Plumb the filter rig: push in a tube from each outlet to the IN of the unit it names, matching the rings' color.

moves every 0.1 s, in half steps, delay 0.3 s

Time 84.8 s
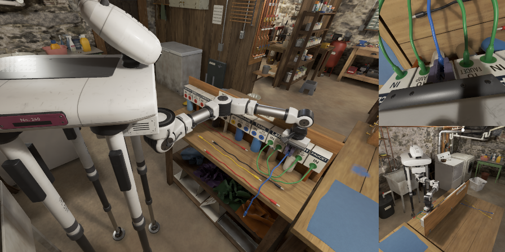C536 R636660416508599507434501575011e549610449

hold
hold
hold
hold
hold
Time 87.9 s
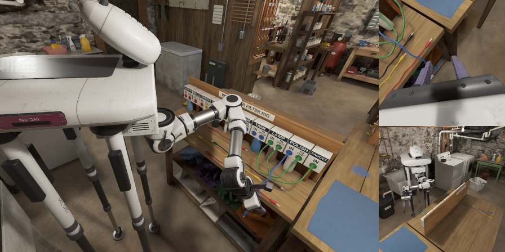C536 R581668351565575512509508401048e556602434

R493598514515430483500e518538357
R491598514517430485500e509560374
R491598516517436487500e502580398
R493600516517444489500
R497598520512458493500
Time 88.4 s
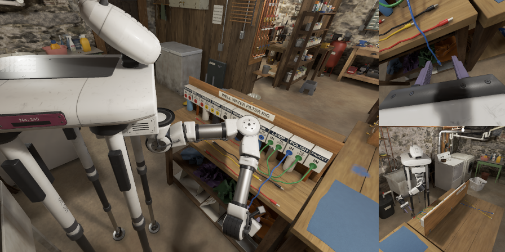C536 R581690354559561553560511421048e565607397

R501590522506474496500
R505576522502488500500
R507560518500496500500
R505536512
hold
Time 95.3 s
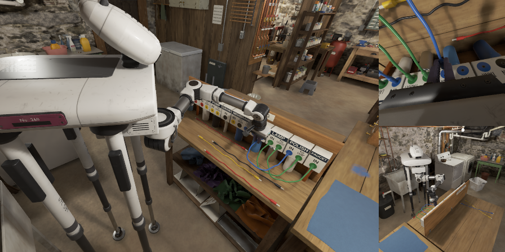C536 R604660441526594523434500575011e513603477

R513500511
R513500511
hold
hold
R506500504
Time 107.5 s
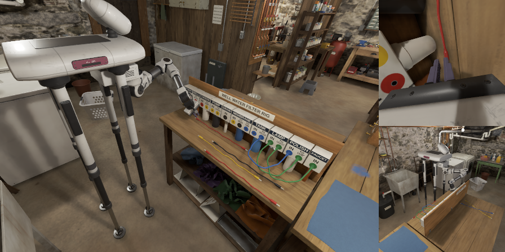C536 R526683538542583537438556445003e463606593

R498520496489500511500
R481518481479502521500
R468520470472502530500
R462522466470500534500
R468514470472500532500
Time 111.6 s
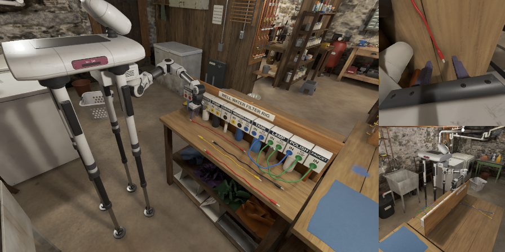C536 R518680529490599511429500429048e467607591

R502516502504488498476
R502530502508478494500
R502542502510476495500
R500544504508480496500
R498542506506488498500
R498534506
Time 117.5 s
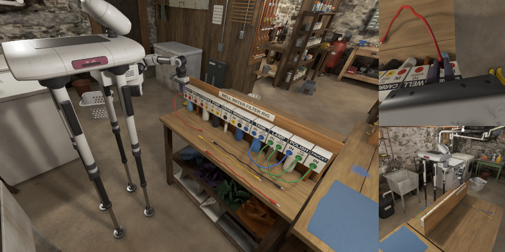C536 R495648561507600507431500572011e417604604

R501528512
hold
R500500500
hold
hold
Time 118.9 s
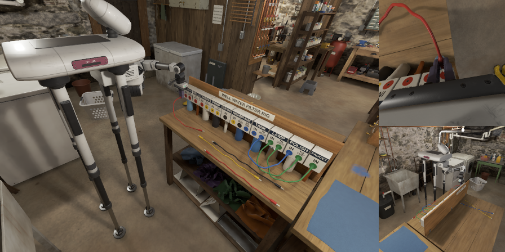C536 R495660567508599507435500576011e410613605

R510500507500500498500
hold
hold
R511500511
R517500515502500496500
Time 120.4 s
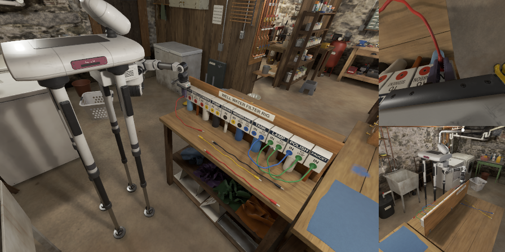C536 R499660571508599507435500576011e414613606

R504500504502500498500
R498498498500500500500
R496498498
hold
hold
R498498500500500500513
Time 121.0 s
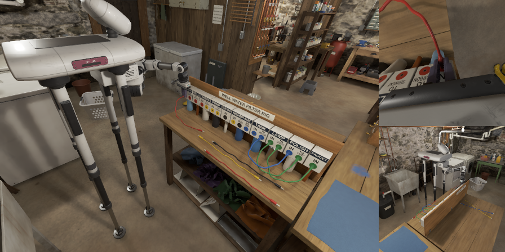C536 R499660571508599507435500576011e413613606

R500498500
hold
hold
hold
hold
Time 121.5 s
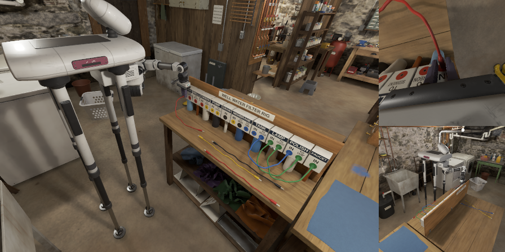C536 R499660571508599507435500576019e413613606

hold
R495476486500504500500
R494456468500510500524
R510460438500526500500
R529486416500540500500
R544508402500548498500
R548520399502550498500
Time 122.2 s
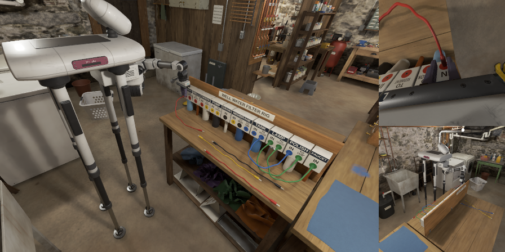C536 R499655569509599507437500578024e414611605

R548522399500552498500
R548524399500552498500
R550524401500552496500
R550522401500552496500
R548522401498552498500e600520462
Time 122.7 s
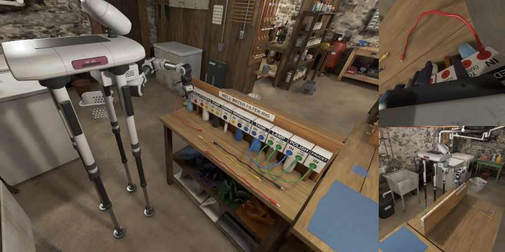C536 R508656545511599504472500596048e436609604

R548522399498550498500
R548524401498550498500
R548524403498550496500
R541536414498544496500
R534548432500534498500
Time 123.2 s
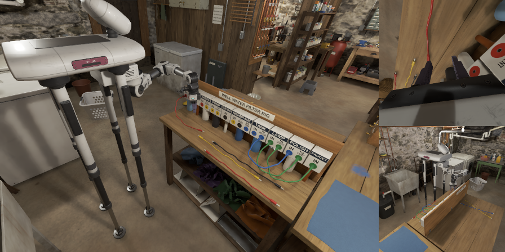C536 R521662520513599498517500599048e461613595

R524556457500520498500
R515552479
R506532494
R500512500498500500500
hold
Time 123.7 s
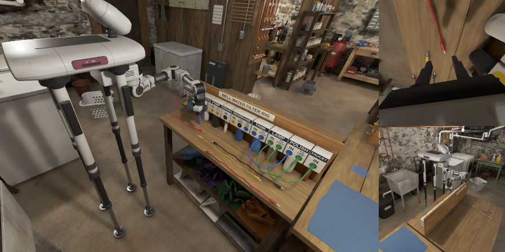C536 R530671501513599493548500588048e479618584

hold
hold
R493522510502494500476
R485546519502488500500
R485560521502488502500e485536511
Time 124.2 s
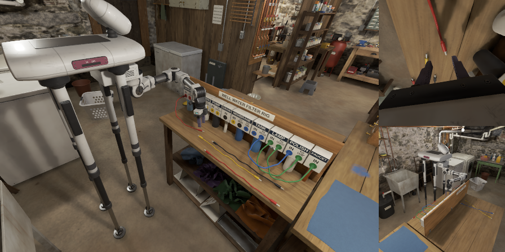C536 R531677500513599492549500587048e479620583

R493558514500492502500e490534507
R500552504e496530502
R504542500
R502526498
R502510500
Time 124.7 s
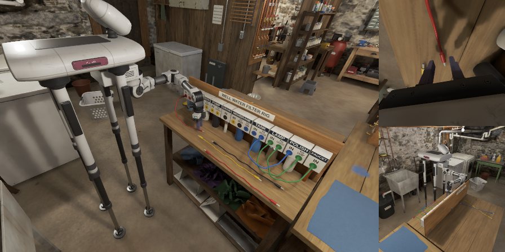C536 R529687503513599494543500590028e476626585

hold
R500502500500500500476
hold
hold
hold
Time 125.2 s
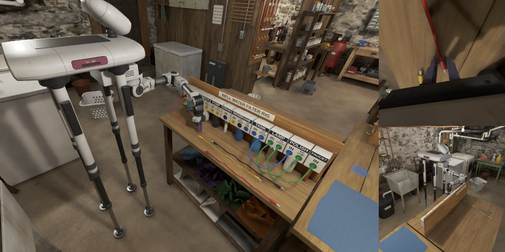C536 R529692503513599494543500590024e476629585

hold
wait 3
R494472504500496500500
R487442513500490500500
R476420539500470500500
R465420560500450500500
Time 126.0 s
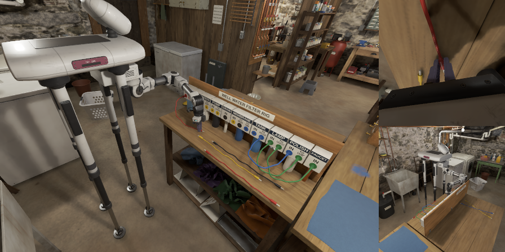C536 R529692503513599494543500590011e476628585

R458428578500432502500
R453438587500422502500e423468546
R453444591500418502500e420472541
R451444591500418502500e418468535
R453446591500418502500e418466529
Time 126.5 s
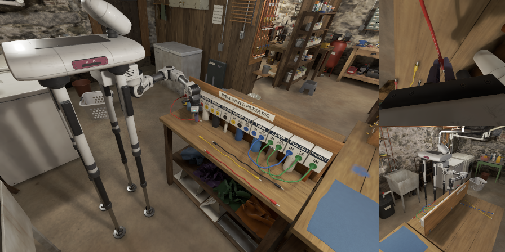C536 R524677512515599497519500598011e467619592

R459450590500424502500
R486470575500446502500
R509492555500470502500
R516504531
hold
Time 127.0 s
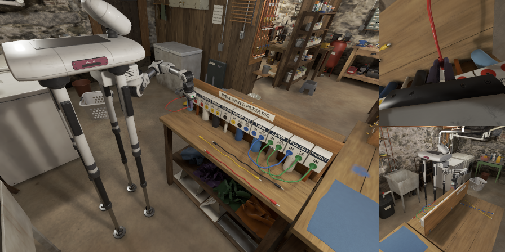C536 R512663535513599507450500587011e446611601

hold
hold
hold
hold
hold
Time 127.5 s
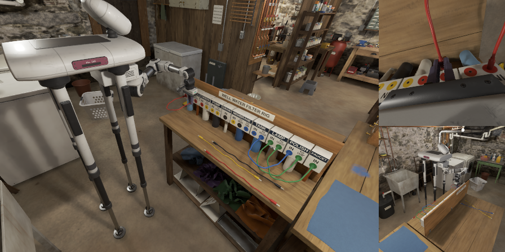C536 R512660544510599509434500575011e442611602

R500498498
hold
R502500498
hold
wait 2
R506500506
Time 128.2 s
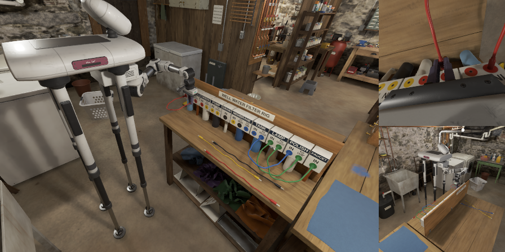C536 R513660544510599509435500576011e442611602

R513500513502498500500
R515500515
R515500513
R513500513500500498500
R513500511
R511500511
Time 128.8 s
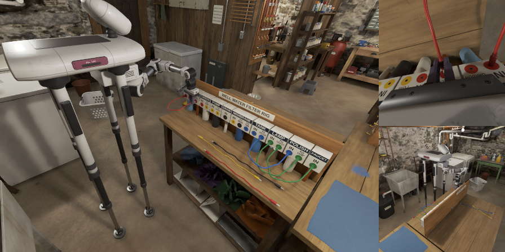C536 R515660546510599510434499575011e443610602

hold
R508502506
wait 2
R511502511
R515500517502500496500
R519500519
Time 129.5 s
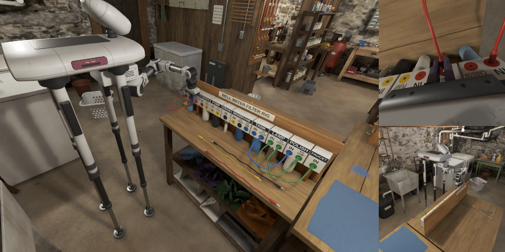C536 R516660547510599510434500575011e443610602

R519500519504500494500
R523502523
R527502526506498492500
R527502526
hold
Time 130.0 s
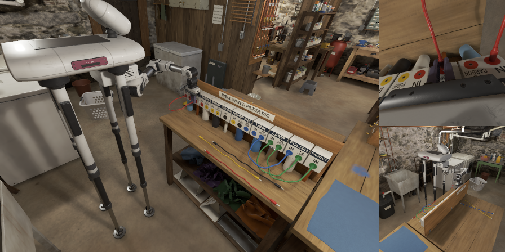C536 R517660548510599509435500576011e443611602

hold
hold
R515500515504498496500
R509500511502498496500
R504498504500498498500
R498498498500498500500
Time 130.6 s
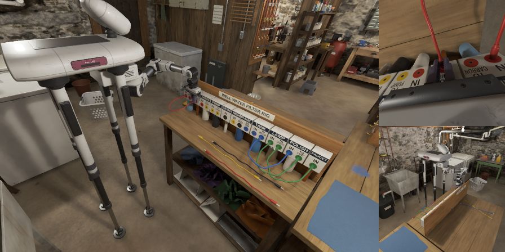C536 R518660549511599510435500576011e443611602

R496498498
R496498498500500500500
hold
hold
R498498500500500500513
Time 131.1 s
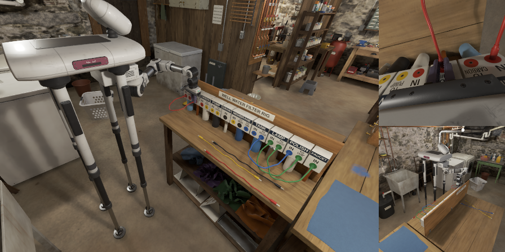C536 R518660549510599510434500575011e443610602

hold
R500498500
hold
hold
hold
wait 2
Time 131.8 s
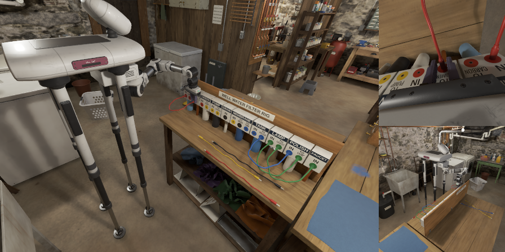C536 R518660549511599510434500575024e443610602

hold
R495474486500496500500
R494452468500488500524
R510458436500472500500
R531484412500456502500
R548506401500446502500e615478444
R552514399500444500500
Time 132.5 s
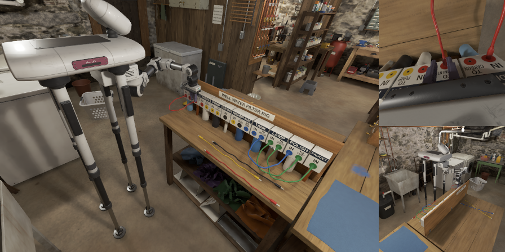C536 R517654545510599510430500571024e445607601

R552518399500444500500
R552518399500444500500
R552520399500444500500
R550520399500444500500
R550518399500442500500
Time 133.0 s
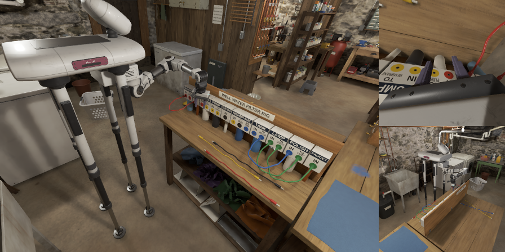C536 R529656520504599514405499532048e471601587

R552516399500442498500
R552518399500444498500
R552518399500444500500
R552520399500444500500
R550522401500444500500
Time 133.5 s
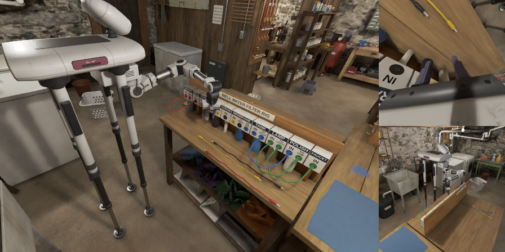C536 R542660494497599515401499483048e493600564

R545532410500450498500
R536544428500458498500
R520556457498474498500
R507556486498488500500
R500536500
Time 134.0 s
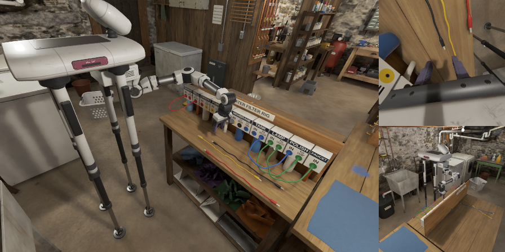C536 R554666470490599513420500441048e505605537

hold
R500502500500500498500
R500500502
hold
hold
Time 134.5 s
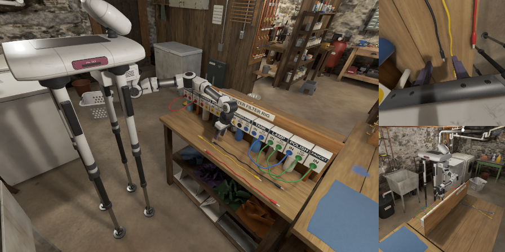C536 R556675466489599511425499434048e507611532

hold
R494526504500500500476
R489552509
R487568513500498500500
R489564513
R489556509
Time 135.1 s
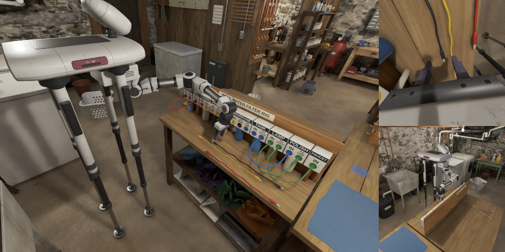C536 R555676467490599511425500434048e507611533

R494544506
R496526502
hold
hold
R500506500500500502475
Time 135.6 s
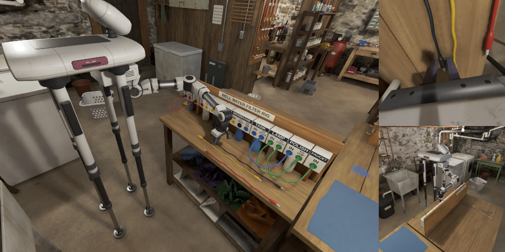C536 R553691470490599511426500433024e507618536

hold
hold
hold
hold
R496506498
hold
